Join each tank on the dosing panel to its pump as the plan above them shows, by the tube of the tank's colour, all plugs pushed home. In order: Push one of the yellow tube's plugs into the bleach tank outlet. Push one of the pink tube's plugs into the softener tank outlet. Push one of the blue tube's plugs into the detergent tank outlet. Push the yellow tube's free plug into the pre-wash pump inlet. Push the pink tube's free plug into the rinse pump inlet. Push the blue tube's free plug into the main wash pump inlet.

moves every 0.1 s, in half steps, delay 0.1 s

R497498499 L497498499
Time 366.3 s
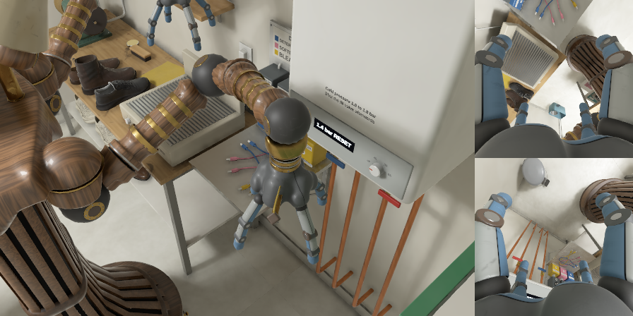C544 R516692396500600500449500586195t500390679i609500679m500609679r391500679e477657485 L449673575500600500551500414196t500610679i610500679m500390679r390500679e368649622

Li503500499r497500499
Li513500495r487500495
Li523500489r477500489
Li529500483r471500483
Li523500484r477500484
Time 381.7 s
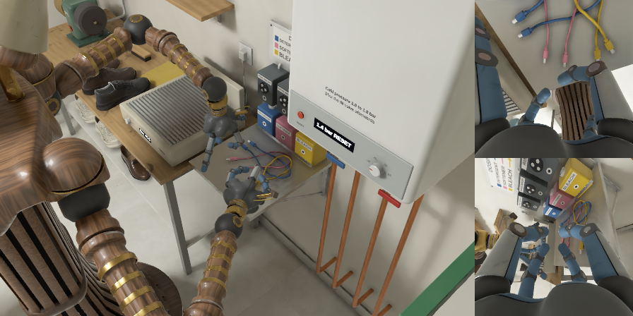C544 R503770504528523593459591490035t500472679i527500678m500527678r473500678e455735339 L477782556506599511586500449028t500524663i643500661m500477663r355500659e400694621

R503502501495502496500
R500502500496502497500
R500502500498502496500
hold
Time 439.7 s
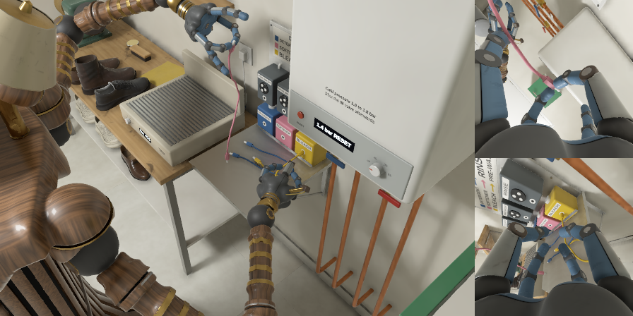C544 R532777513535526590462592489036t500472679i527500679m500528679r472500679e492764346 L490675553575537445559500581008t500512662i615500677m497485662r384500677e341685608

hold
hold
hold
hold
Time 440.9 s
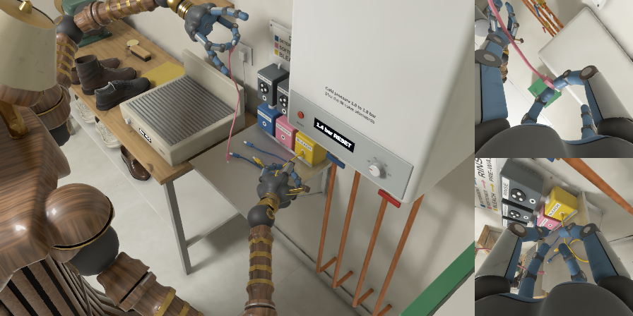C544 R532777513535526590462592489036t500472679i527500679m500528679r472500679e492764346 L490675553575537445559500581008t500512662i615500677m497485662r384500677e341685608

hold
hold
hold
hold
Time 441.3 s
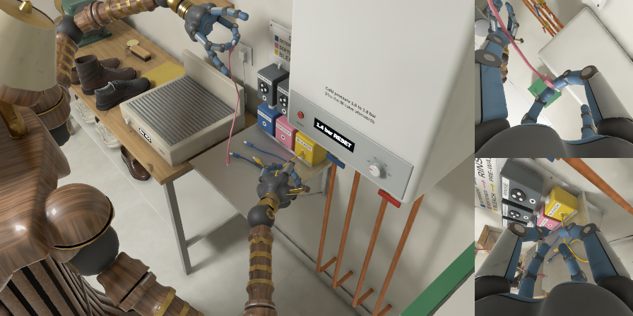C544 R532777513535526590462592489036t500472679i527500679m500528679r472500679e492764346 L490675553575537445559500581008t500512662i615500677m497485662r384500677e341685608

hold
hold
hold
hold
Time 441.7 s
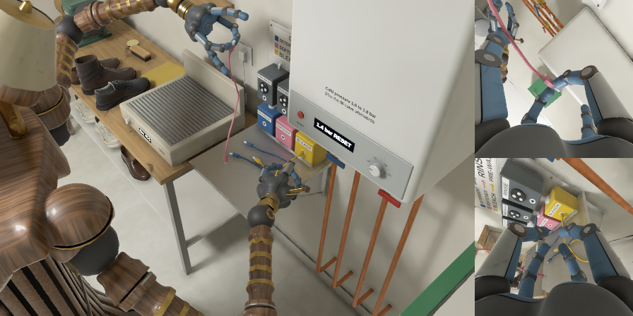C544 R532777513535526590462592489036t500472679i527500679m500528679r472500679e492764346 L490675553575537445559500581008t500512662i615500677m497485662r384500677e341686608

hold
hold
hold
hold
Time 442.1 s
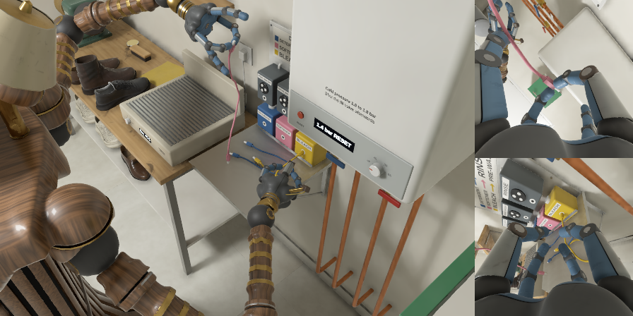C544 R532777513535526590462592489036t500472679i527500679m500528679r472500679e492764346 L490675553575537445559500581008t500512662i615500677m497485662r384500677e341685608

hold
hold
hold
hold
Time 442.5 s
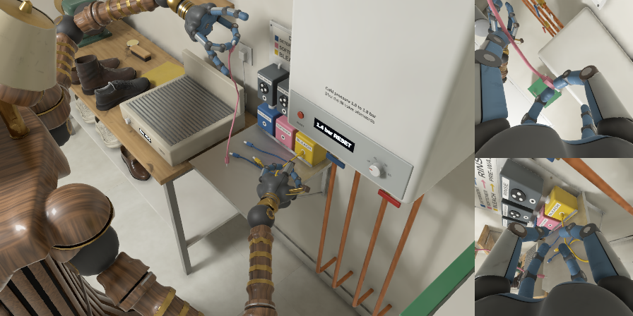C544 R532777513535526590462592489036t500472679i527500679m500528679r472500679e492764346 L490675553575537445559500581008t500512662i615500677m497485662r384500677e341685608

hold
hold
hold
hold
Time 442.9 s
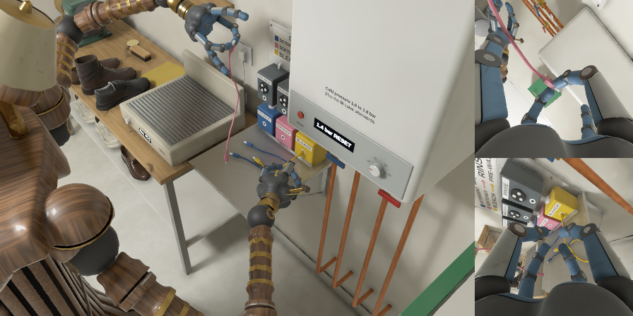C544 R532777513535526590462592489036t500472679i527500679m500528679r472500679e492764346 L490675553575537445559500581008t500512662i615500677m497485662r384500677e341686608

hold
hold
hold
hold
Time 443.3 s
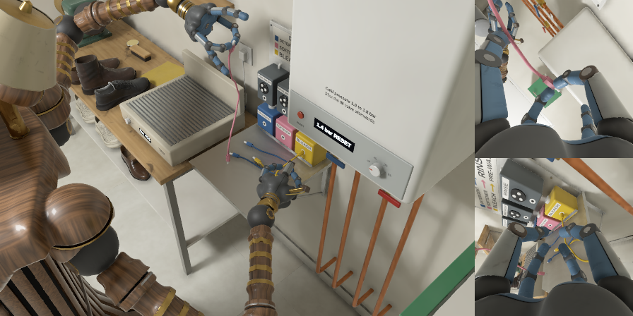C544 R532777513535526590462592489036t500472679i527500679m500528679r472500679e492764346 L490675553575537445559500581008t500512662i615500677m497485662r384500677e341685608

hold
hold
hold
hold
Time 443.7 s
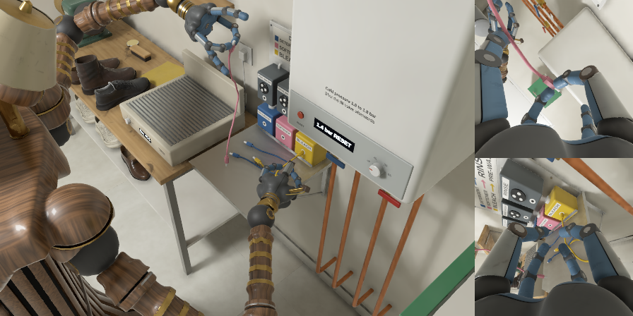C544 R532777513535526590462592489036t500472679i527500679m500528679r472500679e492764346 L490675553575537445559500581008t500512662i615500677m497485662r384500677e341685608

hold
hold
hold
hold
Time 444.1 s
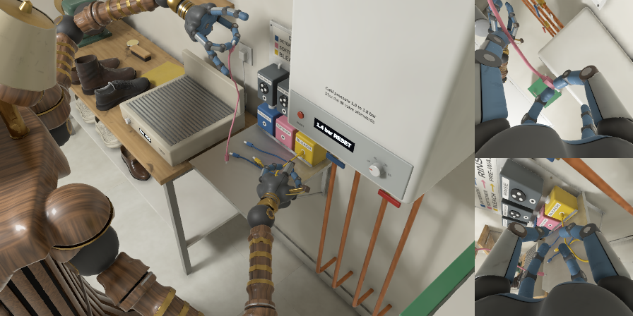C544 R532777513535526590462592489036t500472679i527500679m500528679r472500679e492764346 L490675553575537445559500581008t500512662i615500677m497485662r384500677e341686608

hold
hold
hold
hold
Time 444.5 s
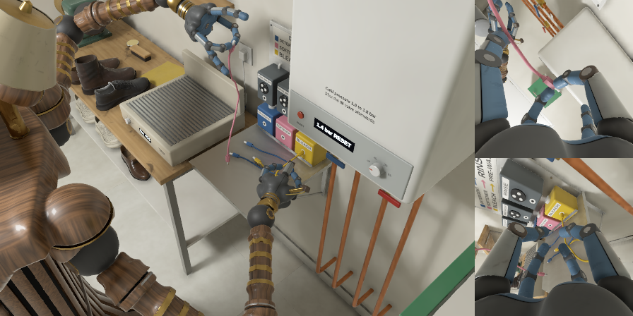C544 R532777513535526590462592489036t500472679i527500679m500528679r472500679e492764346 L490675553575537445559500581008t500512662i615500677m497485662r384500677e341685608

hold
hold
hold
hold
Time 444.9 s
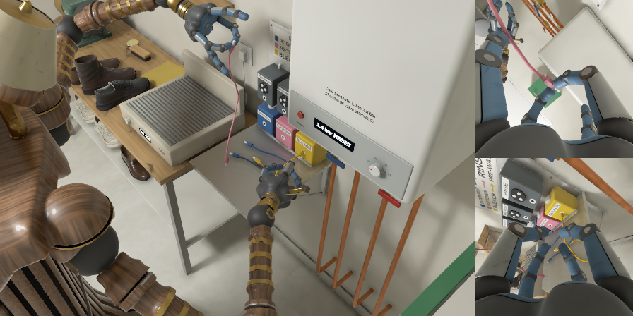C544 R532777513535526590462592489036t500472679i527500679m500528679r472500679e492764346 L490675553575537445559500581008t500512662i615500677m497485662r384500677e341686608

hold
hold
hold
hold
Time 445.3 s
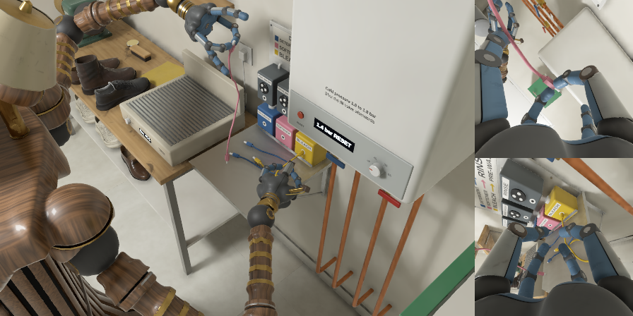C544 R532777513535526590462592489036t500472679i527500679m500528679r472500679e492764346 L490675553575537445559500581008t500512662i615500677m497485662r384500677e341685608

hold
hold
hold
hold
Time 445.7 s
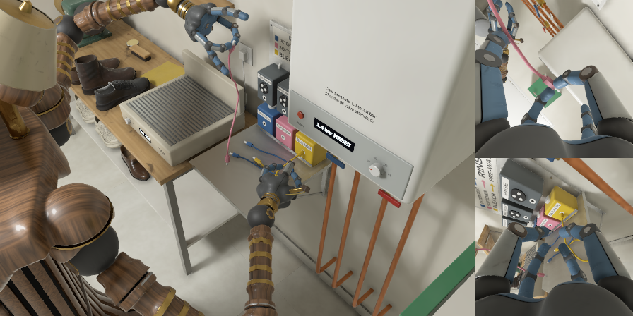C544 R532777513535526590462592489036t500472679i527500679m500528679r472500679e492764346 L490675553575537445559500581008t500512662i615500677m497485662r384500677e341685608

hold
hold
hold
hold
